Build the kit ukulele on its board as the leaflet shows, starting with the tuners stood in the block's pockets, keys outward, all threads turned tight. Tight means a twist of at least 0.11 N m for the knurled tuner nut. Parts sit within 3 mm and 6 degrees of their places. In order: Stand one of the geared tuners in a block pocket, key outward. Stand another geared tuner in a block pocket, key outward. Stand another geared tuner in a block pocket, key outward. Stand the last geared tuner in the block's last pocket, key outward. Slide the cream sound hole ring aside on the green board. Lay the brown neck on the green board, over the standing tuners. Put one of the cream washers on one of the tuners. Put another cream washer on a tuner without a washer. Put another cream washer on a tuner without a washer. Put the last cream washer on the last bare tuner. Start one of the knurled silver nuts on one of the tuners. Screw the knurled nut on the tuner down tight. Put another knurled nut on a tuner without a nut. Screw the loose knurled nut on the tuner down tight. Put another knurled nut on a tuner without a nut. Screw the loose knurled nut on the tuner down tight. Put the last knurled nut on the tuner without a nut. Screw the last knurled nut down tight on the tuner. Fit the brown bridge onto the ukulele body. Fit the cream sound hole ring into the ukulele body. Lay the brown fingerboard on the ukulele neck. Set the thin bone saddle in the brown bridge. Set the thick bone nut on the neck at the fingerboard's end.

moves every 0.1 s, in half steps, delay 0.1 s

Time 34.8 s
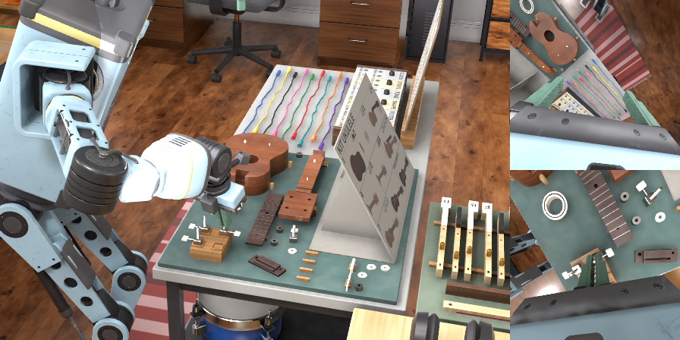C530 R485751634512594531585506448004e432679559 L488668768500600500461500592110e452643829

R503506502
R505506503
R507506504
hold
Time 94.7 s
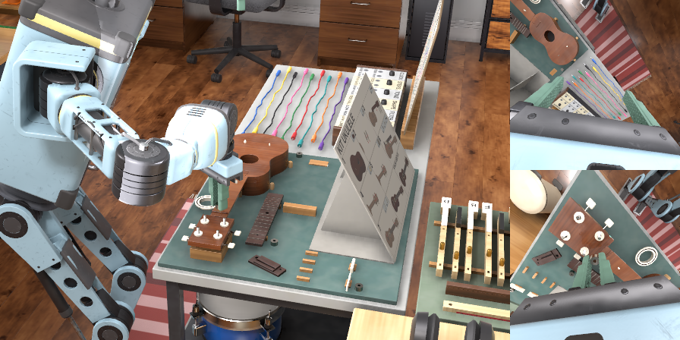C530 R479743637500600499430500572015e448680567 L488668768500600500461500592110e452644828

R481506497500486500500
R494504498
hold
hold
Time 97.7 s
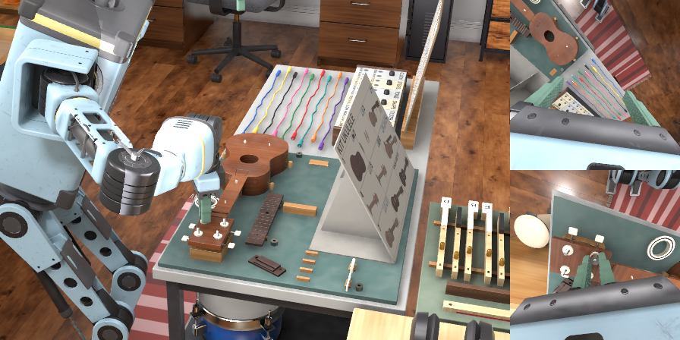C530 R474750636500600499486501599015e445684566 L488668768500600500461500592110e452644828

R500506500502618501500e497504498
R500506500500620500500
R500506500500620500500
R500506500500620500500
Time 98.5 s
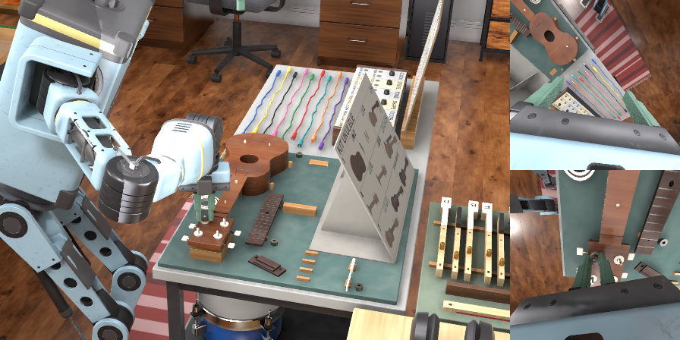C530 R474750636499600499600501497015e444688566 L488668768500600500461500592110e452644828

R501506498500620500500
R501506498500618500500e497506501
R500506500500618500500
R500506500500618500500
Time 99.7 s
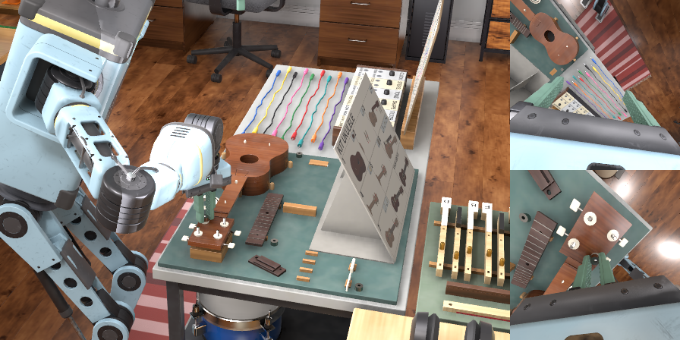C530 R474750636499600499412499453015e442693566 L488668768500600500461500592110e452644828

R500506500500570500500
hold
hold
R500506500500502500500
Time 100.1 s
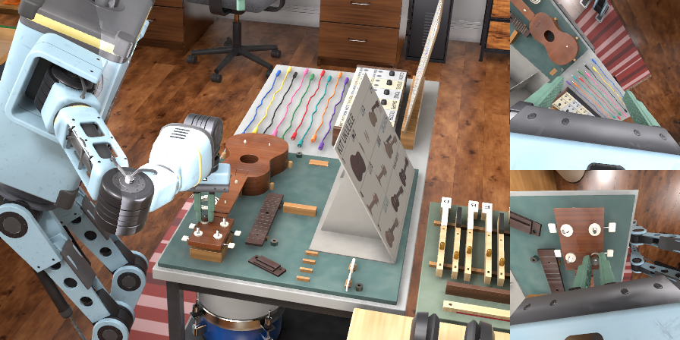C530 R474750636499600499400499504015e442694566 L488668768500600500461500592110e452644828

hold
hold
R500502500500500500511
R500500500500492500500
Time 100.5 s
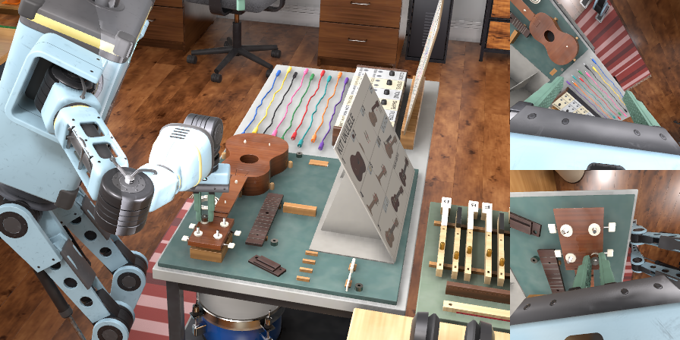C530 R474750636500600499400500505015e442694566 L488668768500600500461500592110e452644828

R500498500500452500500
R500498500500406500500e504488500
R500500500500386500500
R502500501500382500500
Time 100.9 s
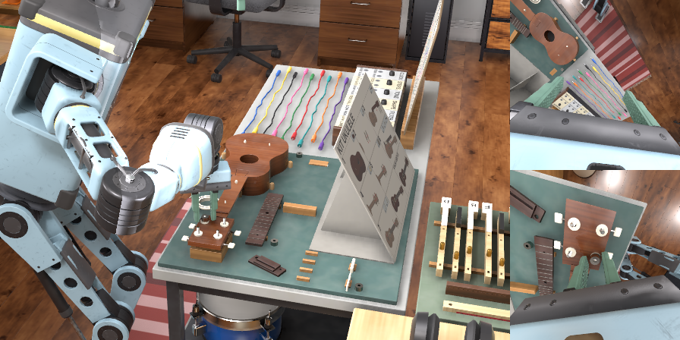C530 R474750636499600499405499470026e442693566 L488668768500600500461500592110e452644828

R500500500500382500500
R500500500500380500500e504488498
R500500500500382500500
R500500500500384500500
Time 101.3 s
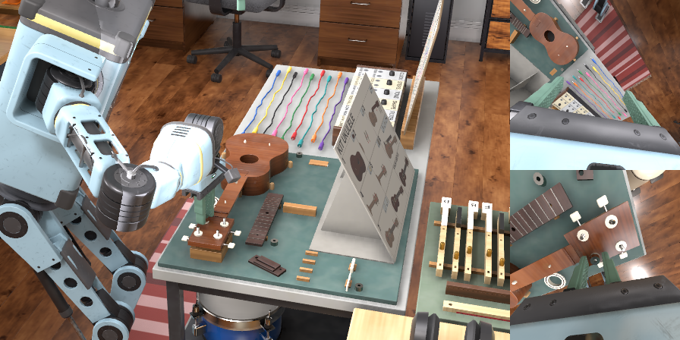C530 R474750636499600499463499407026e443691566 L488668768500600500461500592110e452644828

R500500500500382500500
R500500500500382500500e503488499
R500500500500382500500
R500500500500382500500
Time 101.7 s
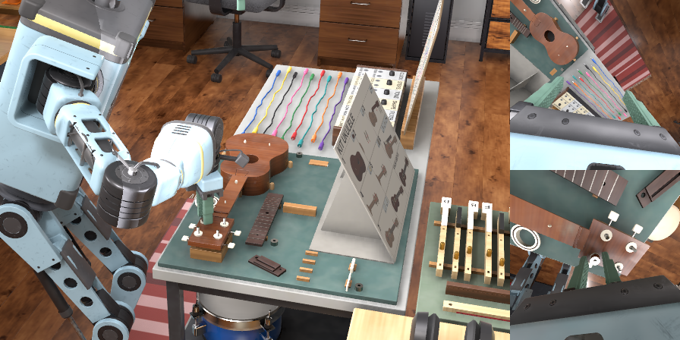C530 R474750636499600499548500412026e443690566 L488668768500600500461500592110e452644828

R500500500500382500500
R500500500500382500500e503488499
R500500500500382500500
R500500500500382500500
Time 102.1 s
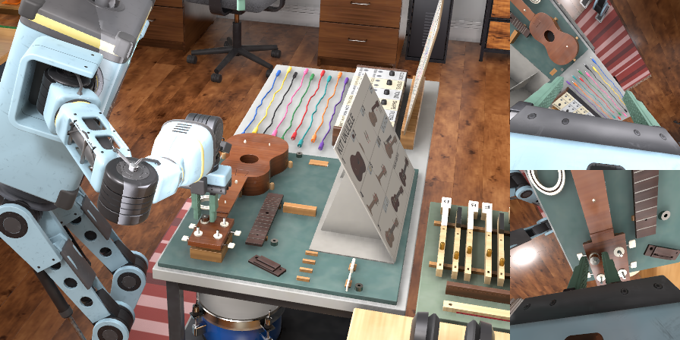C530 R474750636499600499598500482026e444688566 L488668768500600500461500592110e452644828

R500502500500382500500
R500500500500382500500e503490499
R500500500500382500500
R500500500500382500500
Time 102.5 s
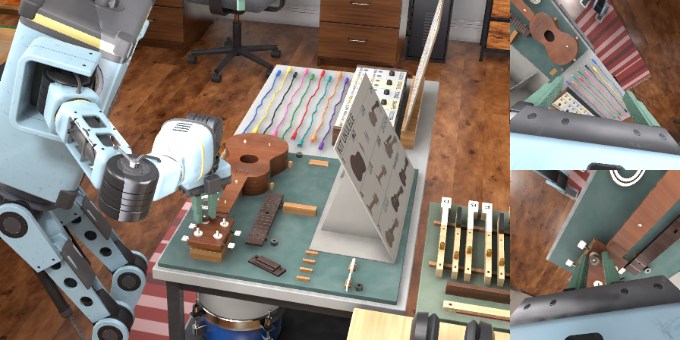C530 R474750636500600499576501565026e444686566 L488668768500600500461500592110e452644828

R500500500500382500500
R500500500500382500500e503488499
R500500500500382500500
R500500500500382500500
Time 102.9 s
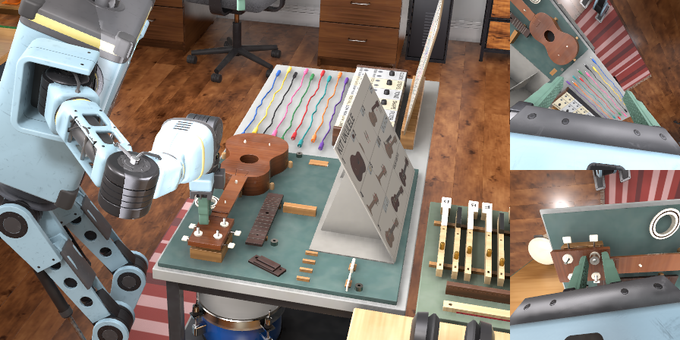C530 R474750636500600500498500600026e445685566 L488668768500600500461500592110e452644828

R500500500500382500500
R500500500500390500500e504488500
R500500500500432500500
R500500500500476500500
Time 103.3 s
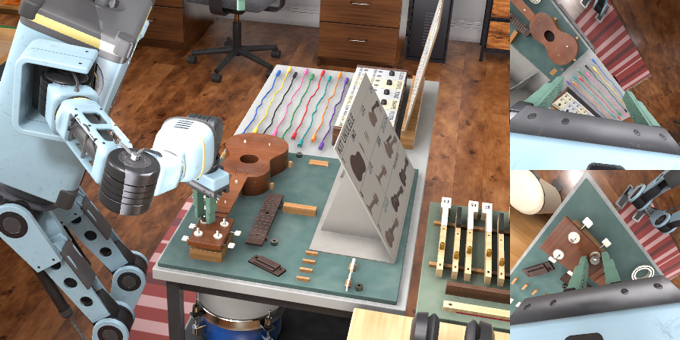C530 R474750636499600500423500564026e445683566 L488668768500600500461500592110e452644828

hold
hold
R500500500500500500474
hold
hold
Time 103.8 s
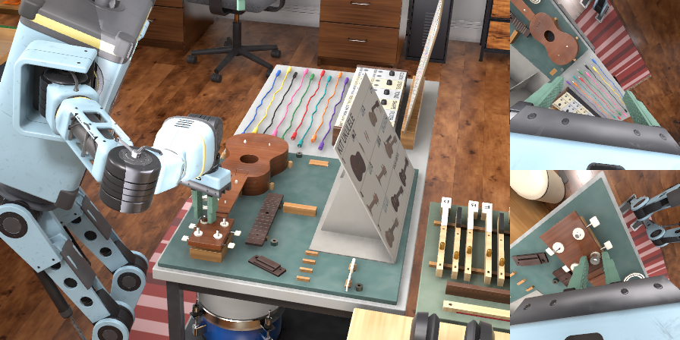C530 R474750636499600500417499555025e445682566 L488668768500600500461500592110e452644828

hold
R500500500500508500500
R500502500500550500500
R500504500500594500500
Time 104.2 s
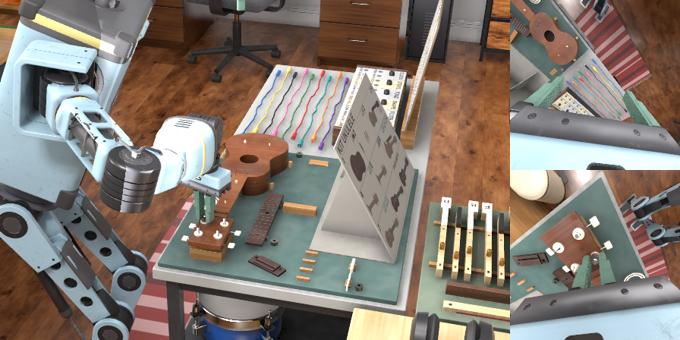C530 R474750636499600500418499557015e445683566 L488668768500600500461500592110e452644828

R500506500500614500500
R500506500500618500500e499508502
R500506500502618501500
R500506500502618501500
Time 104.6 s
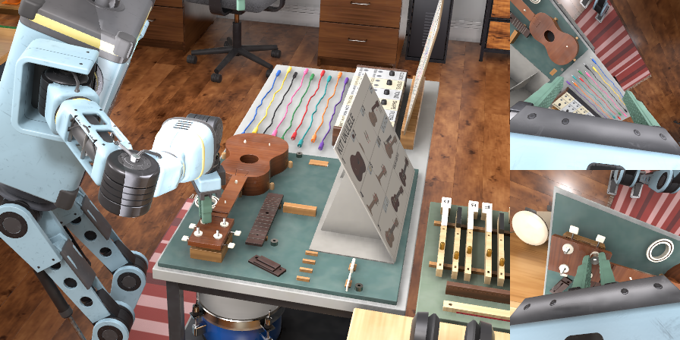C530 R474750636500600499481501598015e445684566 L488668768500600500461500592110e452644828

R500506500502620501500
R500506500500618500500e500506500
R500506500500618500500
R500504500502620501500
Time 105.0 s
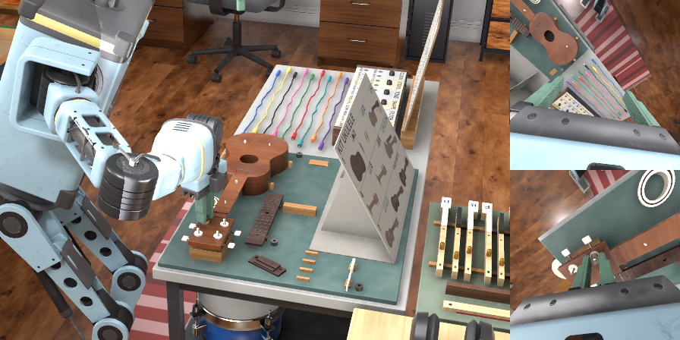C530 R474750636500600499563501577015e444686566 L488668768500600500461500592110e452644828

R499506502502620501500
R499506502500618500500e498506499
R500506500500620500500
R500506500500620500500
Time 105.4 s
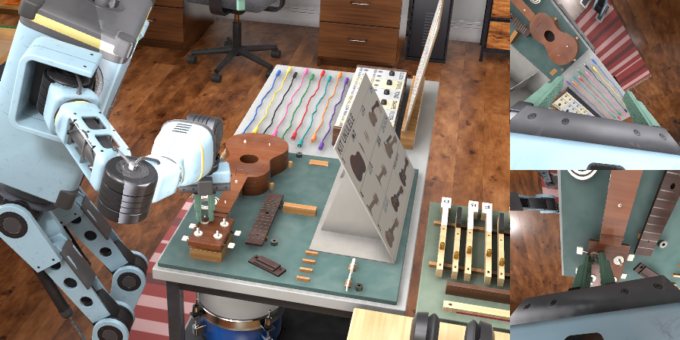C530 R474750636499600499600501500015e444688566 L488668768500600500461500592110e452644828

R500506500500620500500
R500504500500618500500e499508502
R500504500500618500500
R500506500500620500500
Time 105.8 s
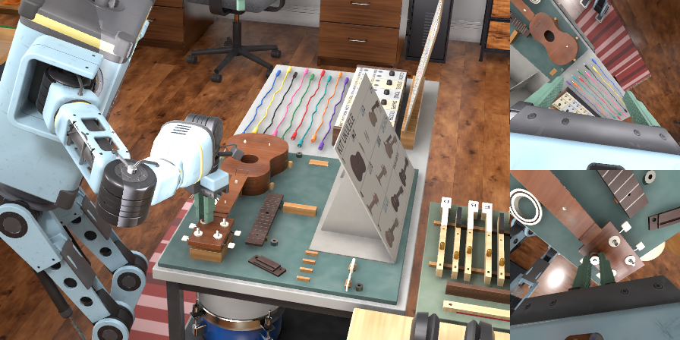C530 R474750636500600499563500422015e443690566 L488668768500600500461500592110e452644828

R500506500500620500500e499508502
R500506500500618500500
R502504501500618500500
R502504501500620500500
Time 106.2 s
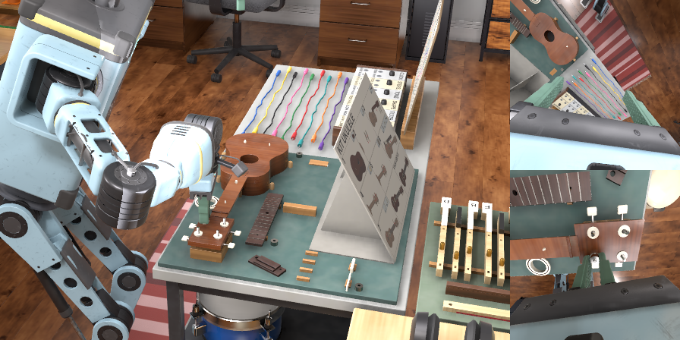C530 R474750636500600499480499402015e443691566 L488668768500600500461500592110e452644828

R500506500502618501500e497508501
R500506500502620501500
R500504500500618500500
R500504500500612500500
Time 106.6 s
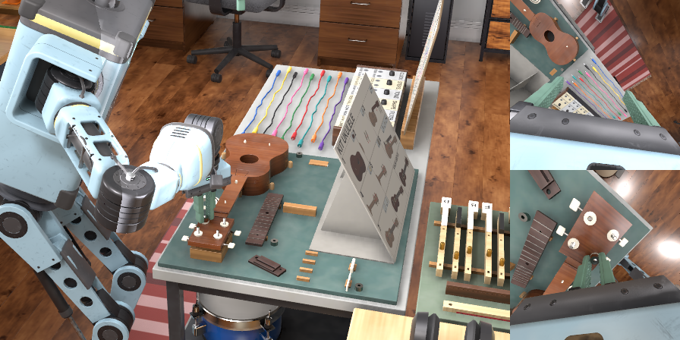C530 R474750636499600500411499453015e442693566 L488668768500600500461500592110e452644828

R500506500500570500500
R500504500500526500500
hold
hold
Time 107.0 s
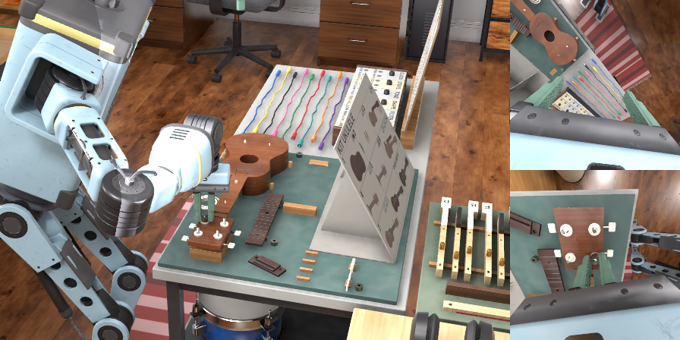C530 R474750636500600499400500505015e442695566 L488668768500600500461500592110e452644828

R500502500500500500511
R500500500500492500500e503492499
R500498500500450500500e503488499
R500498500500406500500
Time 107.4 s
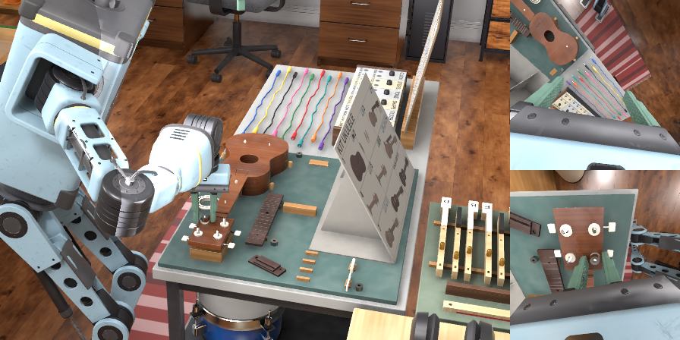C530 R474750636499600499400499503026e442695566 L488668768500600500461500592110e452644828

R500500500500386500500
R500502500500382500500
R500500500500382500500e504490500
R500500500500382500500
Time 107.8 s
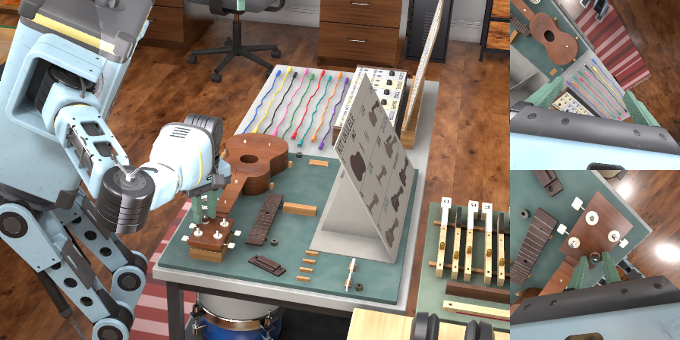C530 R474750636499600499420499440026e442693566 L488668768500600500461500592110e452644828

R500500500500382500500
R500500500500382500500e503488499
R500500500500384500500
R501500498500382500500
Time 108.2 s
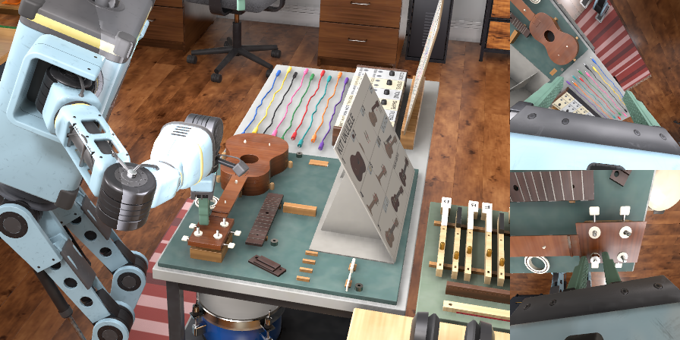C530 R473750636499600499506499400026e443691566 L488668768500600500461500592110e452643828

R500500500500382500500
R500498500501382498500e503486499
R500500500500382500500
R500500500500382500500
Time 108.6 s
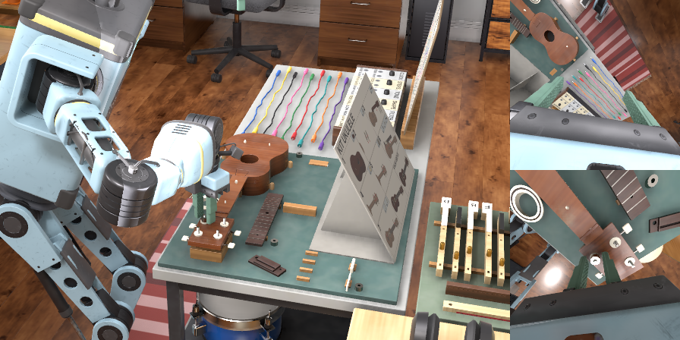C530 R474750636500600499581500441026e443689566 L488668768500600500461500592110e452643828

R500500500500382500500
R500500500500380500500
R500500500500380500500e503488499
R500500500500382500500
